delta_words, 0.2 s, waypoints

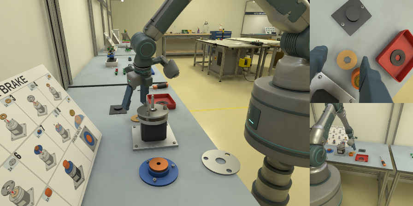R -56 306 755, -6 96 28, 78 -13 61, 74. Base. Camera 376, 0 38 92, 100 0 0

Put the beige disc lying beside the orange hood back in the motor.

R right 1 down 21 B500500500
